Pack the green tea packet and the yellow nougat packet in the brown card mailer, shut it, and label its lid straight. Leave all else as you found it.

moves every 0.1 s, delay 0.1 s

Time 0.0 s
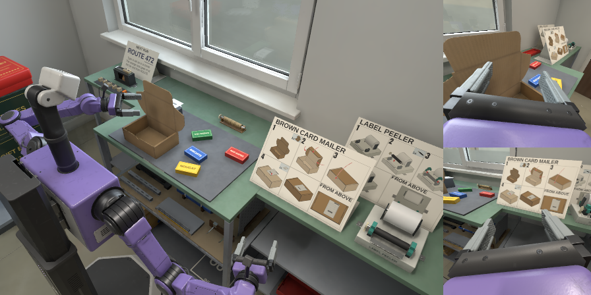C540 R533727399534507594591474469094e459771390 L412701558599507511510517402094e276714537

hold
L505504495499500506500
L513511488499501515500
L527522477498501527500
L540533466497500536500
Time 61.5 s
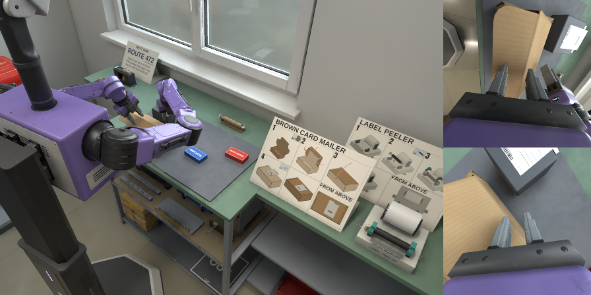C540 R437732574487593534591498541028e471675476 L408715549526591531558459571037e314687542

hold
hold
hold
hold
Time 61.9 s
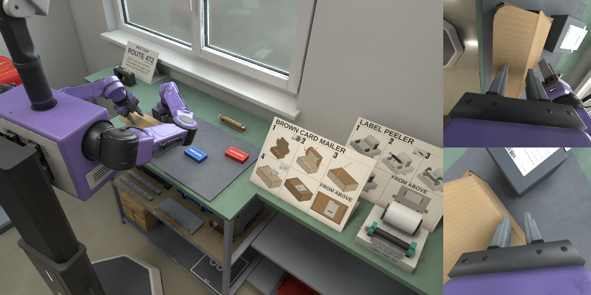C540 R436736576485593533591500542028e467676478 L408715549526591531558459571037e314687542

hold
R499503500
R499504500
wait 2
L501506502505500496500
R499504500 L502511503511500491500
R499505501 L502515504515500488500
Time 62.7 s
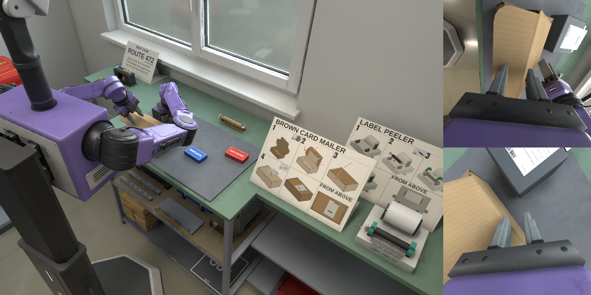C540 R436736576485593533591500542028e467676478 L408715549526591532557459571037e313687541

L502516504517500486500
L502515503518500485500
L502515504519500485500
L503515505519500485500
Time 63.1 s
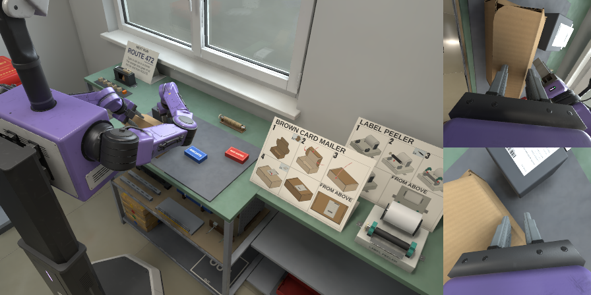C540 R436737576485593533591500542028e467676478 L409720550537581546551441563037e307692537

R499505501 L503516505518500485500
R499506501 L503516505517500486500
L503517504515500488500
L502517503511500491500
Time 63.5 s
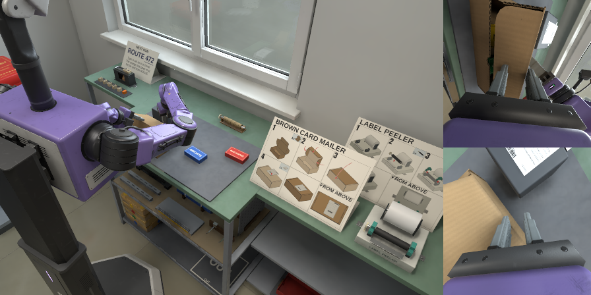C540 R436737576485593533591500542028e467676478 L409724551548564560540423550037e300697531

L501517502508500494500
L500517501e494508488
L499517501501500499500
R499505502 L499514500495500504500
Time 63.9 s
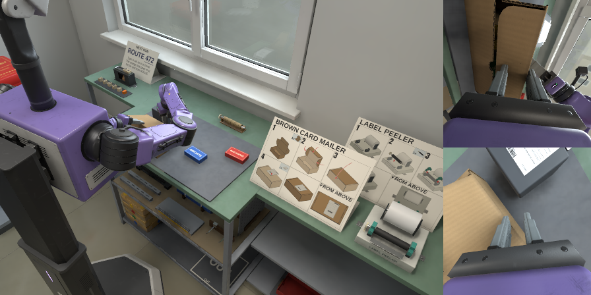C540 R436737576485593533591500542028e467677478 L409728551553554566534416542038e297699527

R499505502 L498509499490500508500
L498505499486500512500
R499505502 L497503498483500514500
L497503497482500515500
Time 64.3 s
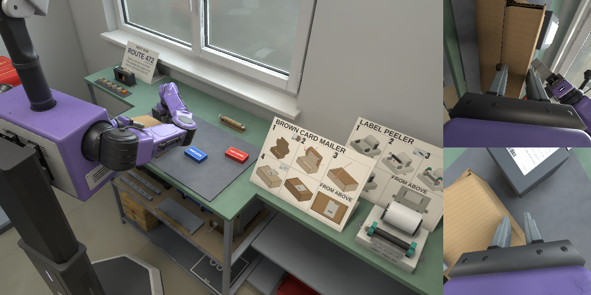C540 R436737576485593533591500542028e467676478 L409731550550561562538420547038e298699527

L496504496481500515500
R500505501 L497505496481500515500
L497507496481500515500
L497510496481500515500
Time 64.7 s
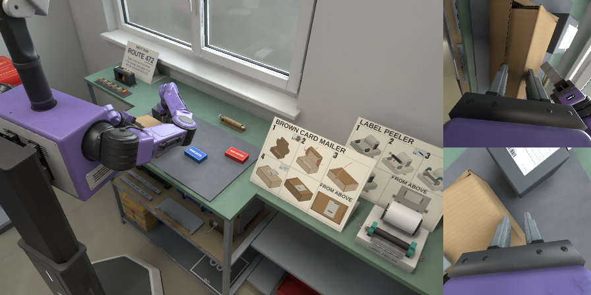C540 R436737576485593532591500542028e467676478 L408732549539578549549437560038e303697532

L497515496482500514500
R500505502 L497520497486500511500
L497523498490500508500
L498519499
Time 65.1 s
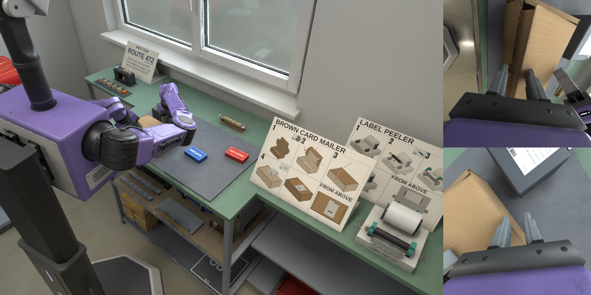C540 R436738576485593533591500542029e467677478 L407736548527590534557457570038e309695535

L499512500
hold
R500505501
hold
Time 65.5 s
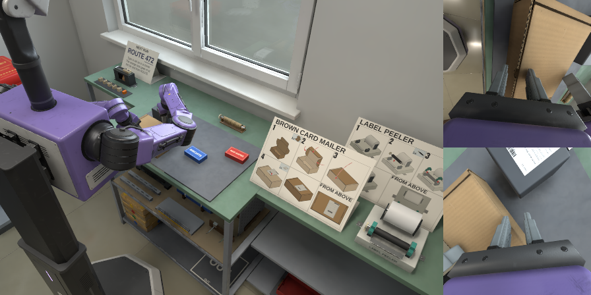C540 R436738576485593532591500542029e466677478 L406740547524592530558462572038e310696535

R500505501500500500500
hold
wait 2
R502490496 L499489499
R505473491 L497477497
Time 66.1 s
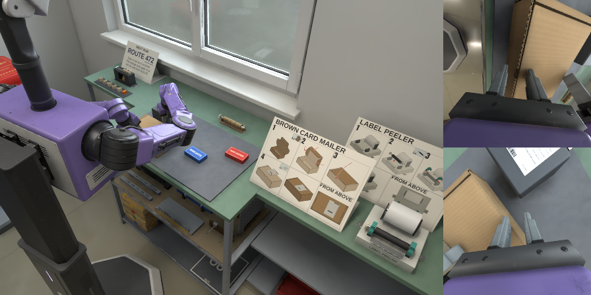C540 R436738576484593533591500542029e466677478 L406740547524592530558462572038e310696534

R507448487500501500500 L496461495e499487510
R507430484500501501500 L494452492e500483513
R505426487 L494450491e501482513
R503433491500500500500 L494455492
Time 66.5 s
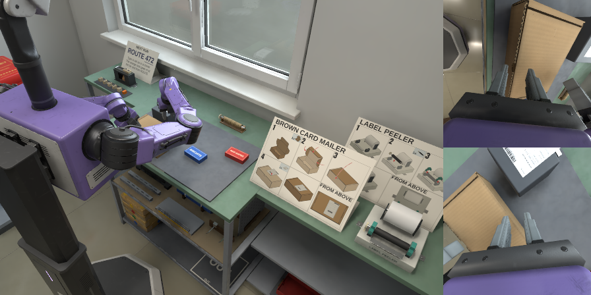C540 R438727574485593533591500542028e473672476 L405732546524593529558462572037e309693537

R501453496 L495469495
R500473498499499499500
hold
hold
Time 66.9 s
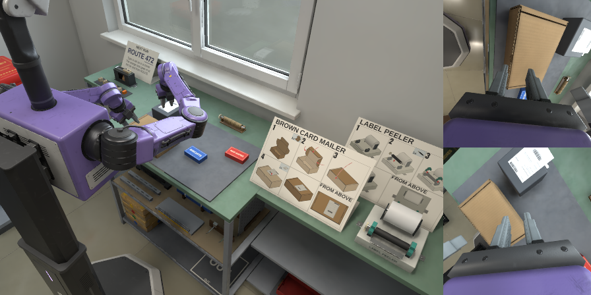C540 R438710572485593533591500542028e477664475 L404721544524593530558462572037e310688540

hold
hold
hold
L500500500 B501500494
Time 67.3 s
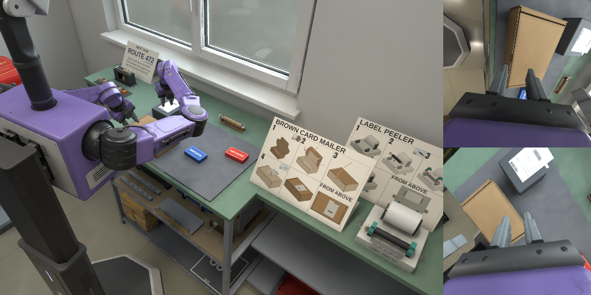C540 R438709571485593532591500542028e477664475 L404720544524593529558462572037e310688540

B504500483
B507500468
R503501500 L502500500 B510500456
B512499444
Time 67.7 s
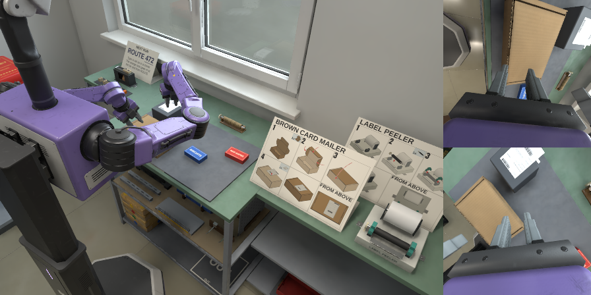C540 R446709569487593533593500537028e479664472 L410720543525593528562462569037e315688544

L502500499 B515499435
R502500499500501500500 L502500499500501500500 B516499427
B518499422
B518499417
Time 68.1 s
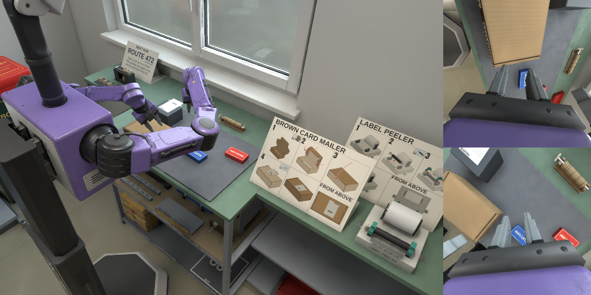C540 R474709557493593535598500519028e487664457 L433720539530593523574462556037e338688556

B519498416
B518498416
B518499420
B517499426
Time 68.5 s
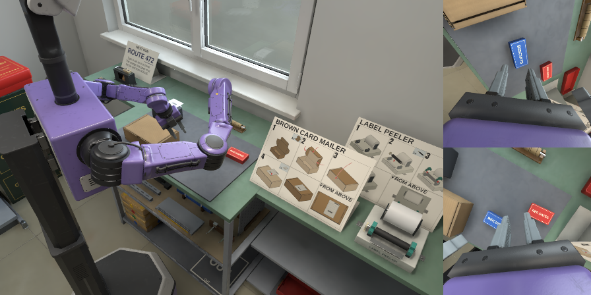C540 R504709535502593536600500495028e493664435 L460720527535593515585462537037e371688566

B515499433
B513499441
B511499453
R498499500 L498499500 B508499465
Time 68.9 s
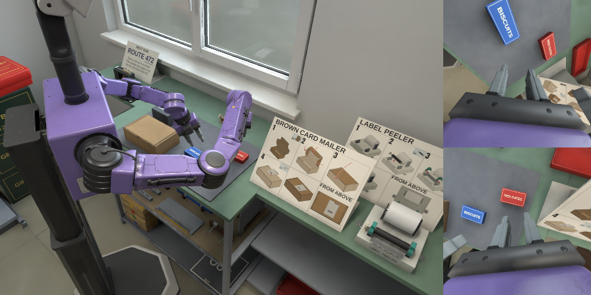C540 R523709514508593535597500477028e494664416 L479720513537593509590462521037e399688568

B505500478
R498499502 L498500502
R498499502 L498500502500499500500
R499500502500499500500
